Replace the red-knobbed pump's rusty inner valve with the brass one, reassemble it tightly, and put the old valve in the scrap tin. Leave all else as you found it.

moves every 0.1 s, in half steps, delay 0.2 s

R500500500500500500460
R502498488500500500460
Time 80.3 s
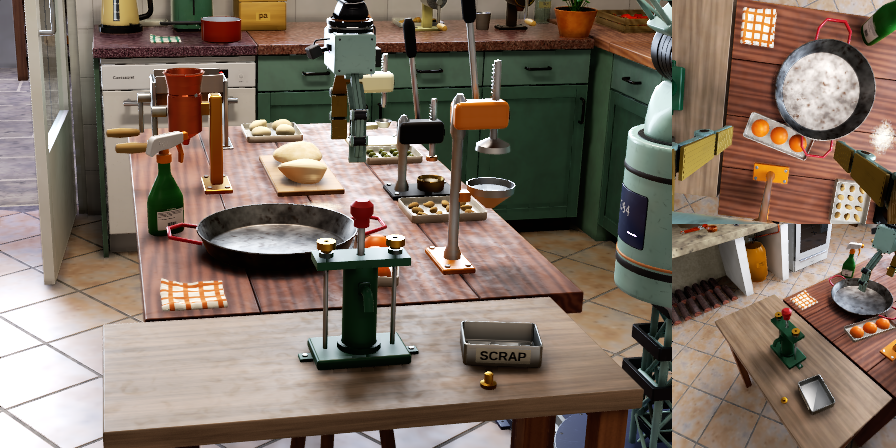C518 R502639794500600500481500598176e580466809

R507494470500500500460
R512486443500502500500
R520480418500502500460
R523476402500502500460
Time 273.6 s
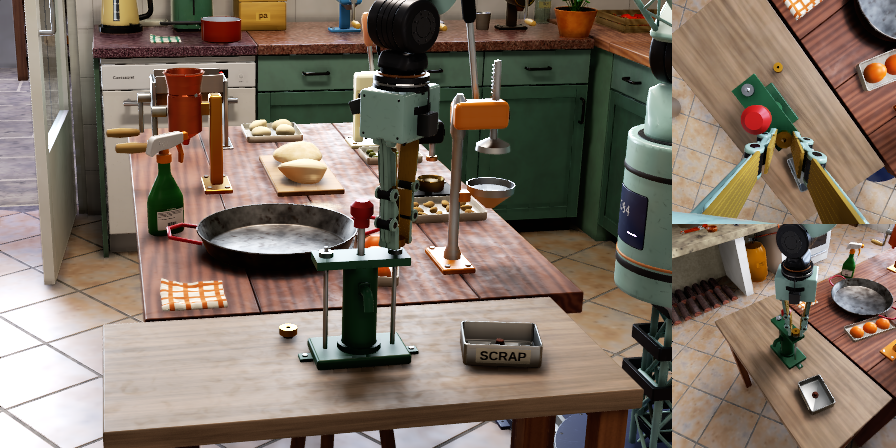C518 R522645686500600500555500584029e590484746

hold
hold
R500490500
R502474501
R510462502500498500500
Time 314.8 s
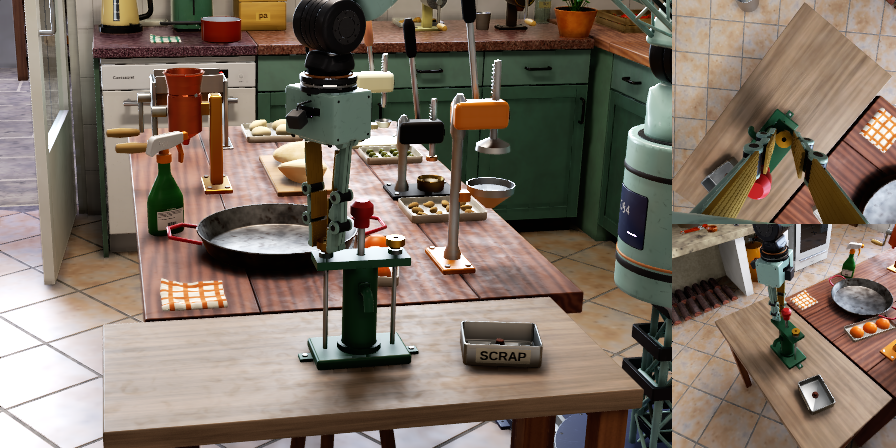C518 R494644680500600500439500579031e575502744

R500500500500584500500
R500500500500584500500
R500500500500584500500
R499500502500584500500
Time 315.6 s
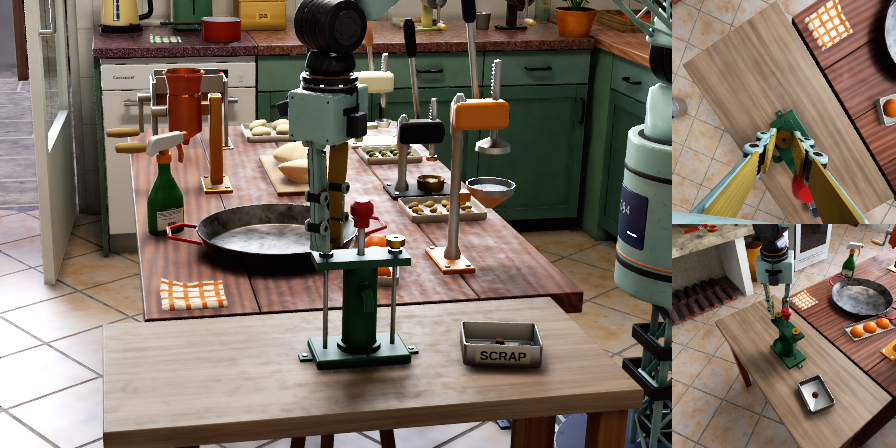C518 R494645680500600500552500585031e575502744

hold
R499500502500498500511
R499500502500490500500
R499500502500462500500
R499500502500432500500
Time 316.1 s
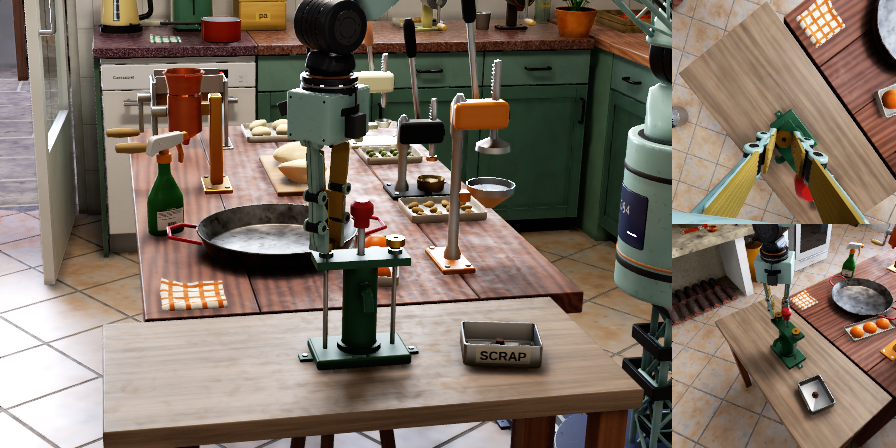C518 R494645680500600500554500584031e575502744

R500500500500416500500
R501500498500414500500
R500500500500416500500
R500500500500416500500
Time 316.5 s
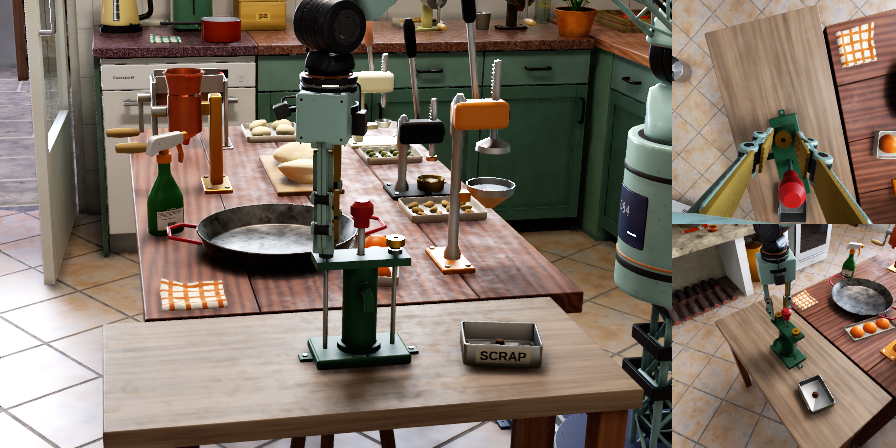C518 R494645680500600500508500600042e575502744

R500500500500416500500
R500500500500416500500
R500500500502416501500
R500500500500422500470
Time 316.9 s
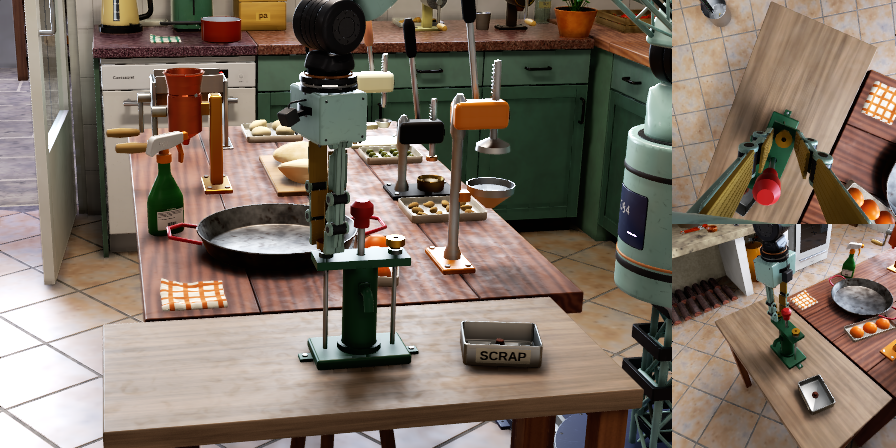C518 R494645680500600500449500586042e575502744

R501500498500452500500
R499500502500492500500
R500500500500536500500
R500500500500568500500
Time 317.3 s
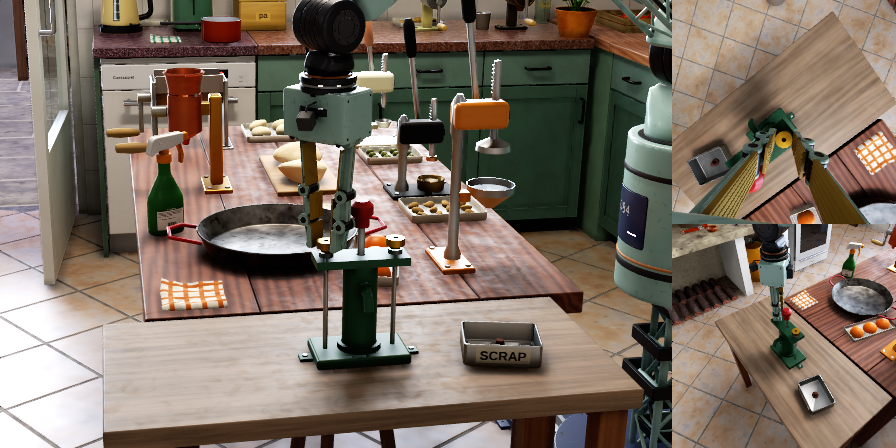C518 R494645680500600500417500556033e575502744

R500500500500582500500
R500500500500584500500
R500500500500586500500
R500500500500584500500
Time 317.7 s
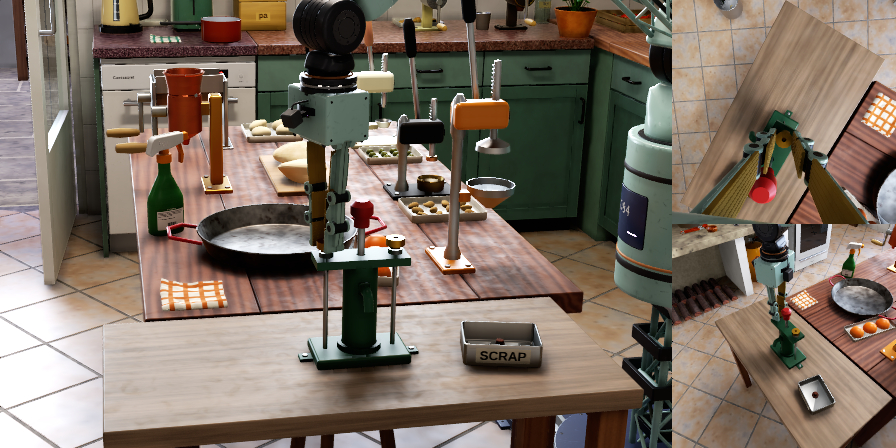C518 R494645680500600500452500588031e575502744

R500500500500584500500
R500500500500584500500
R500500500500584500500
R499500502500578500511
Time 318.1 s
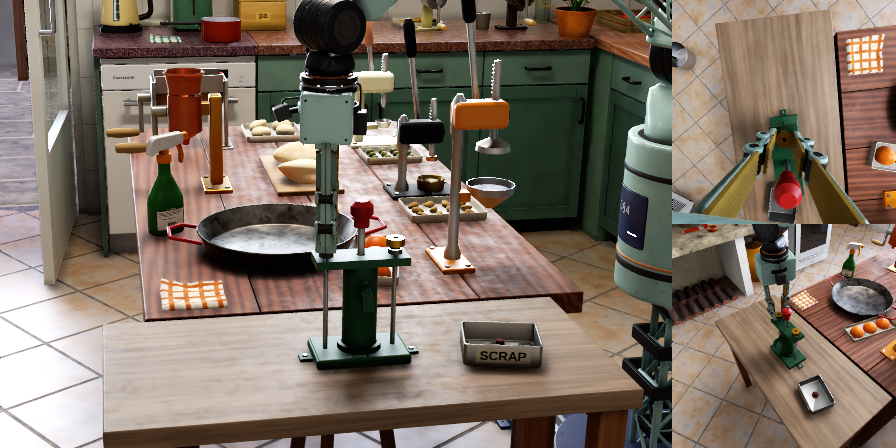C518 R494645680500600500505500600031e575502744

R499500502500548500500
R499500502500510500500
R500500500500464500500
R500500500500432500500
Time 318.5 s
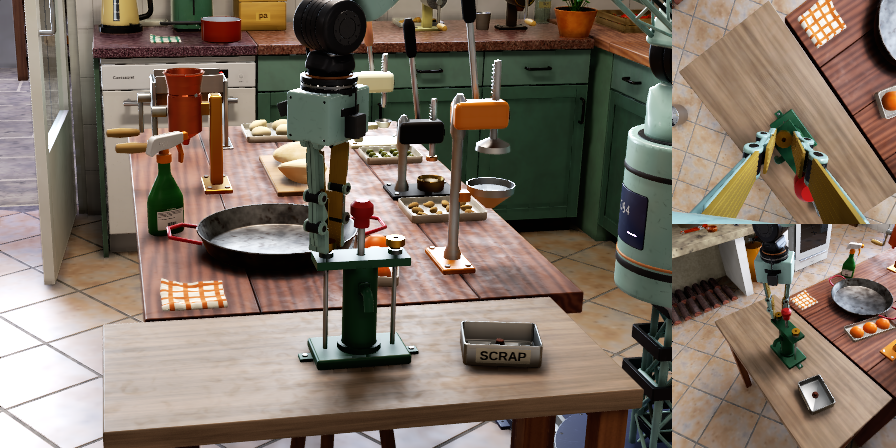C518 R494645680500600500554500584036e575502744

R501500498500418500500
R500500500500414500500
R500500500500414500500
R500500500500416500500
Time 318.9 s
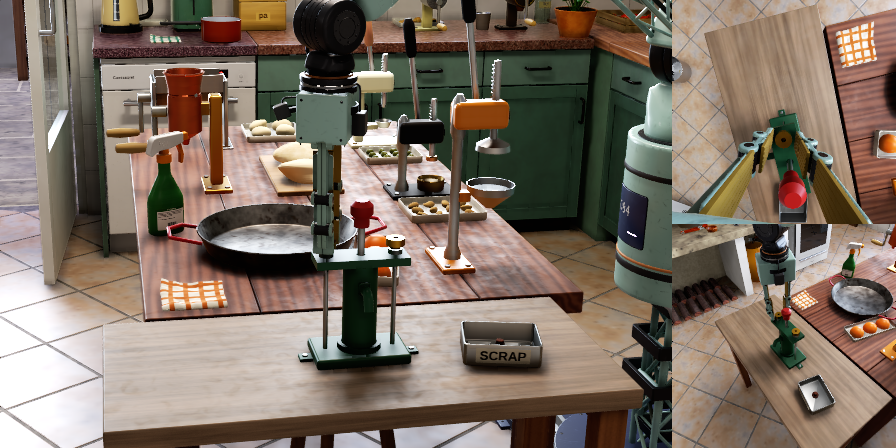C518 R494645680500600500509500600042e575502744

R500500500500416500500
R500500500500416500500
R500500500500416500500
R500500500500422500470
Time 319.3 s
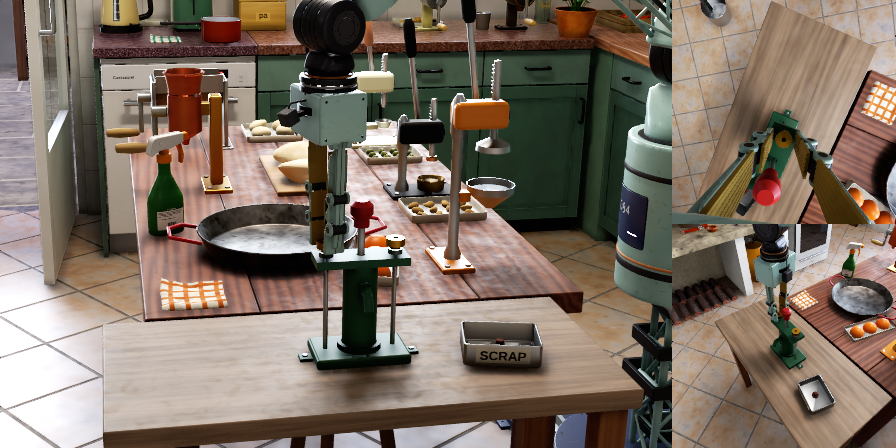C518 R494645680500600500449500586042e575502744

R500500500500452500500
R500500500500492500500
R500500500500536500500
R500500500500568500500
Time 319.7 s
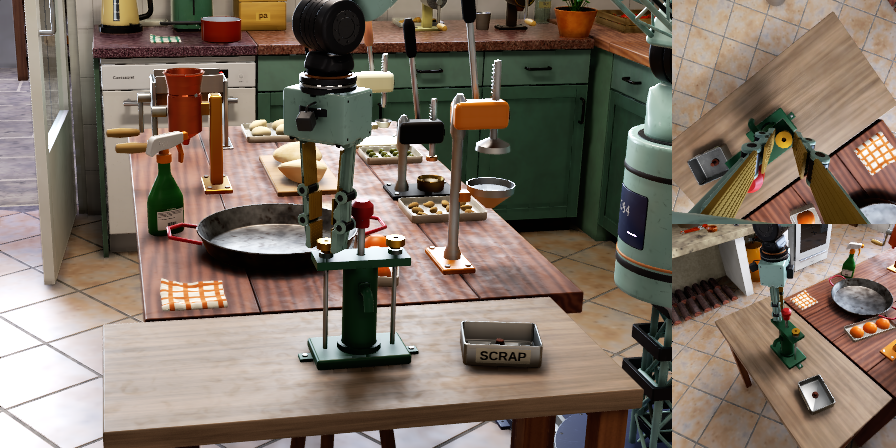C518 R494645680500600500417500555032e574502744

R500500500500584500500
R500500500500586500500
R500500500500584500500
R500500500500584500500
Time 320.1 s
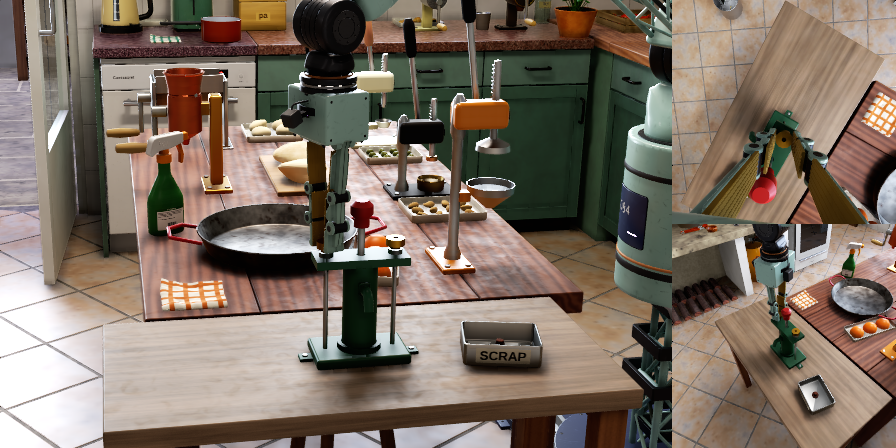C518 R494645680500600500453500588031e575502744

R500500500500584500500
R500500500500584500500
R500500500500584500500
R500500500500578500511
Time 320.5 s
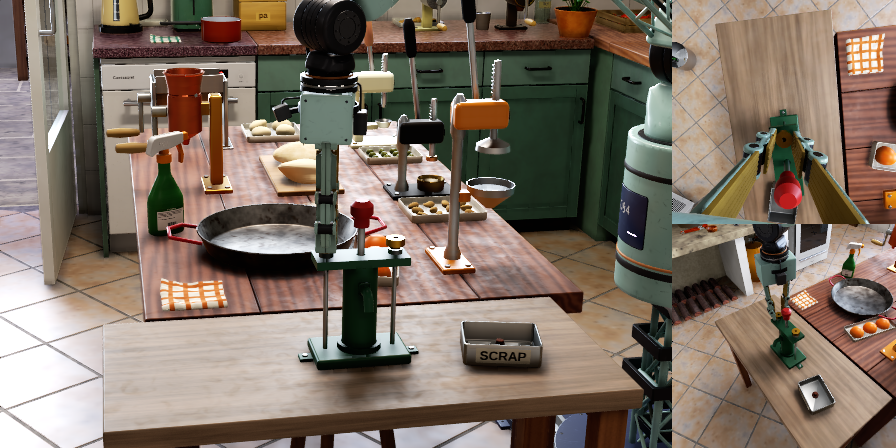C518 R494645680500600500512500599031e575502744

R500500500500548500500
R499500502500508500500
R499500502500464500500
R500500500500432500500
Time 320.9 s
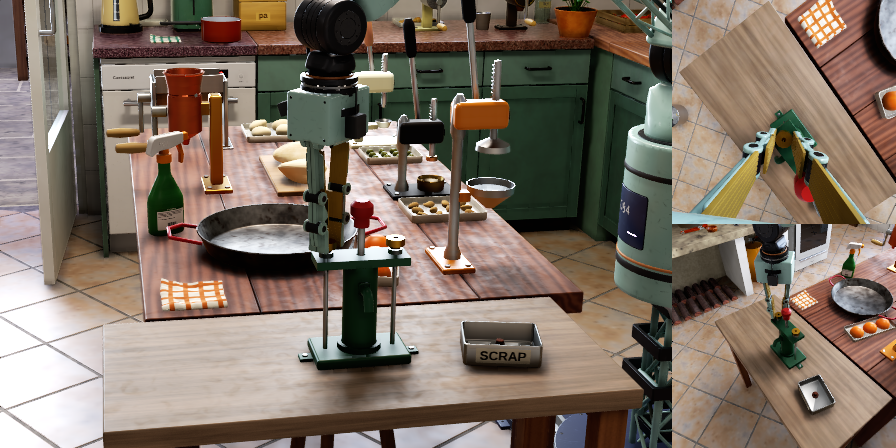C518 R494645680500600500554500584038e575502744

R501500498500418500500
R500500500500416500500
R500500500500416500500
R500500500500416500500
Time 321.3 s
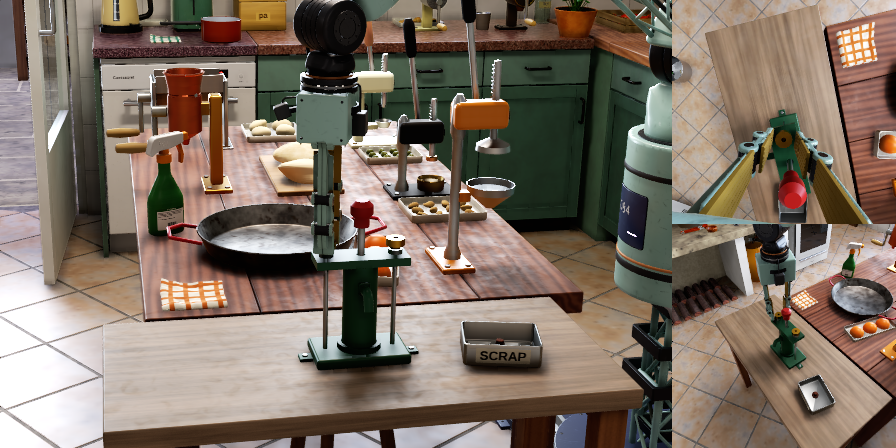C518 R494645680500600500509500600042e575502744

R500500500502416501500
R500500500502416501500
R500500500500416500500
R500500500500420500500
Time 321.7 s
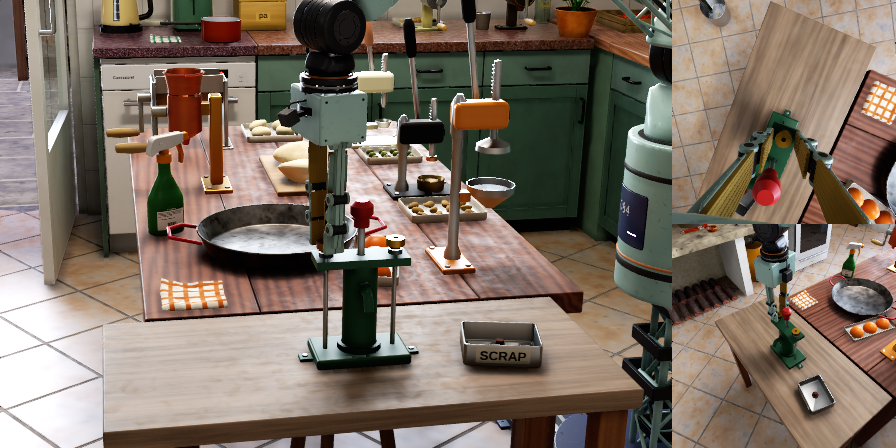C518 R494645680500600500449500586042e575502744

R500500500500450500500
R501500498500482500500
R500500500
R500500500500502500470
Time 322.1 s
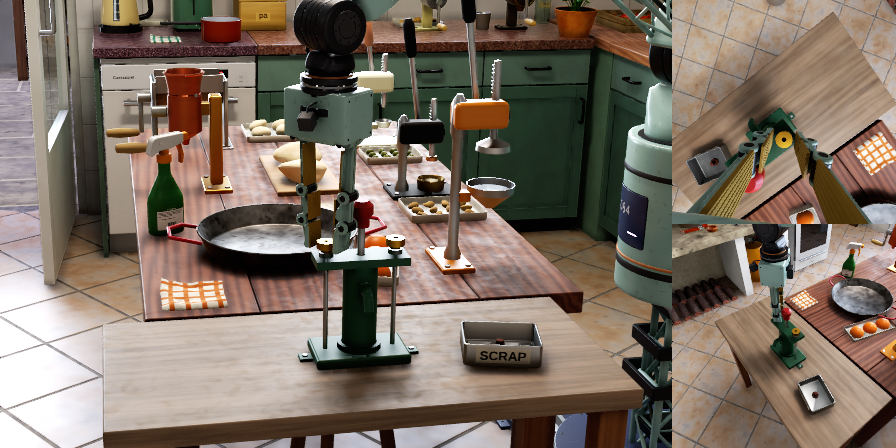C518 R494645680500600500416500555042e575502744

hold
R500500500500500500500
hold
hold
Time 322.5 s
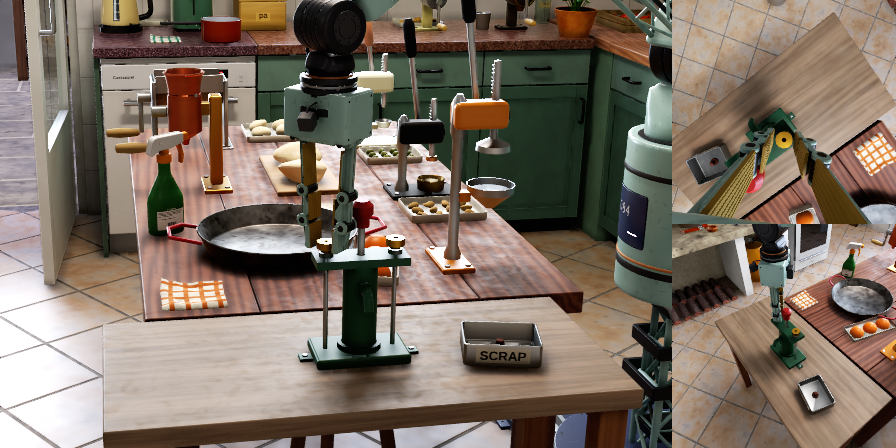C518 R494645680500600500416500555033e575502744

hold
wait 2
R500500500500522500500
R500500500500544500500
R500500500500554500500
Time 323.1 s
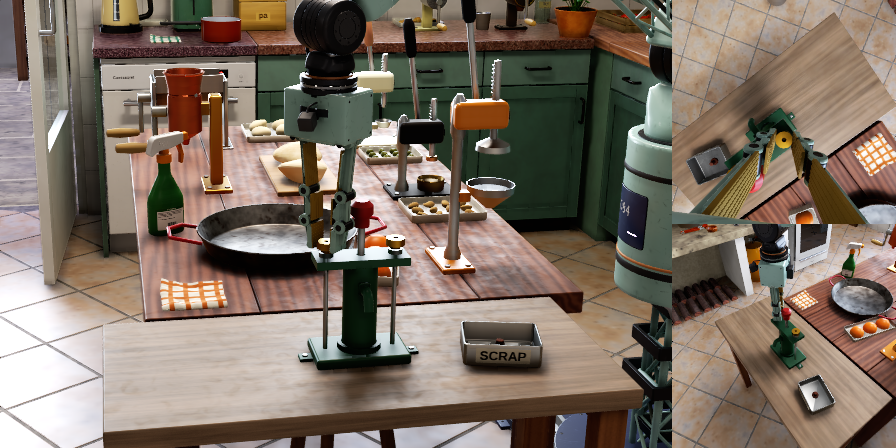C518 R494645680500600500417500556031e575502744

R500500500500554500500
R500500500500552500500
R500500500500554500500
R500500500500554500500
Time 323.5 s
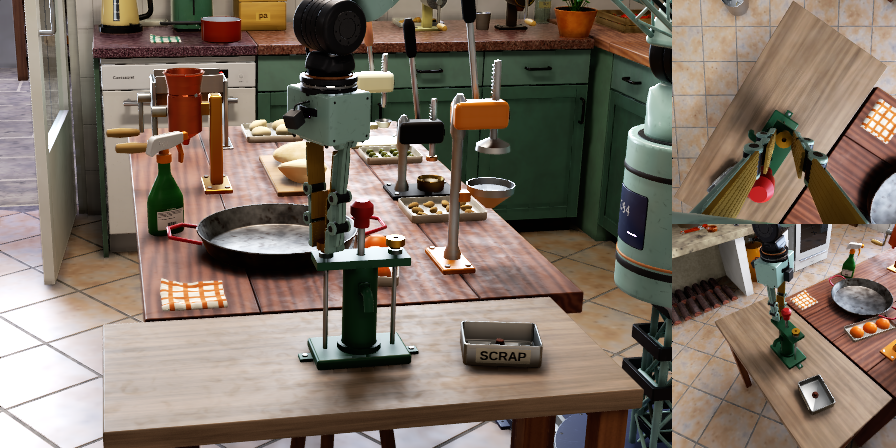C518 R494645680500600500440500580031e575502744

R502500501500554500500
R500500500500554500500
R500500500500552500500
R499500502500554500500
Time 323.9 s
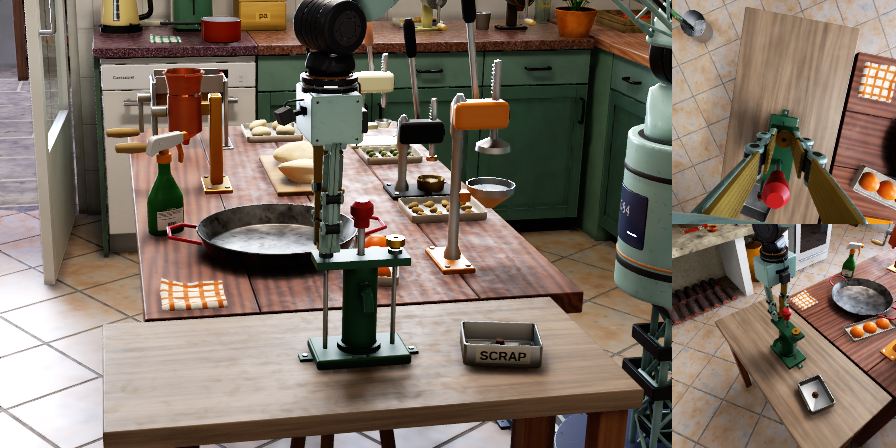C518 R494645680500600500476500597029e575502744

R499500502500556500500
R500500500500556500500
R500500500500552500500
R500500500500496500500
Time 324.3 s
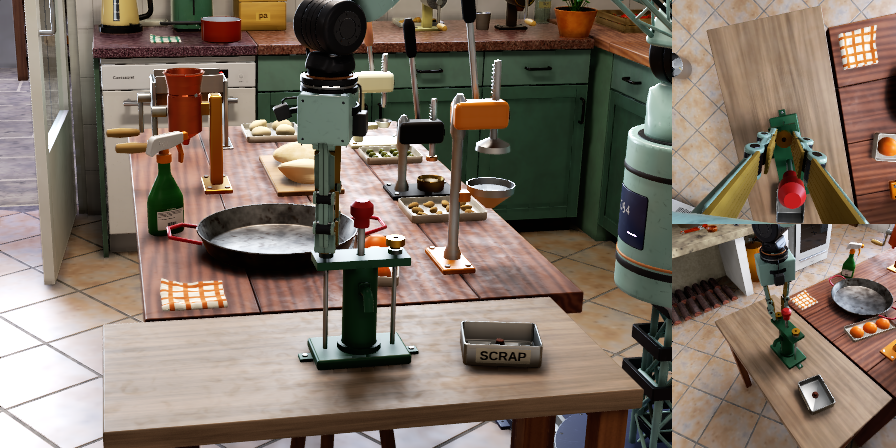C518 R494645680500600500518500598029e575502744

hold
hold
hold
hold
